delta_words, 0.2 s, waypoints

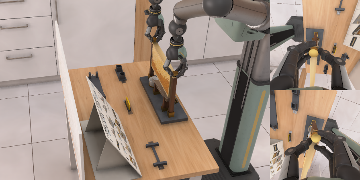R 134 981 1812, 4 100 3, 83 -5 55, 20, tips 0 -16 144, 23 16 146, 0 22 148, -23 2 142. L 216 983 1493, 5 100 1, -97 5 -24, 21, tips 0 16 144, 23 -6 143, 0 -22 148, -23 -16 146. Base. Camera 1266, 2 59 81, 100 -3 0

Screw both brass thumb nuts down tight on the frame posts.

R left 2 away 1 cw 8 close 15t500523488i500487496m500480494r500500500 L left 1 cw 10 close 15t500479490i500504499m500521493r500513495 B500500500
